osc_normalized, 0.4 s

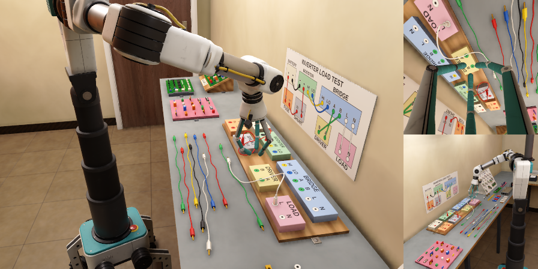R 449 -493 170, 19 9 -98, -25 97 4, 26, tips 0 -19 200, 17 10 200, -17 9 199. Base. Camera -107 -1194 703, 40 79 -47, 89 -46 -2

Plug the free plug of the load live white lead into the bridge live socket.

[0.025, 0.384, -0.024, 0.156, 0.136, -0.610, 0.71, 0.000, 0.000, 0.000, 0.000, 0.000, 0.000, 0.000, 0.000, 0.000, 0.000, 0.000, 0.000]
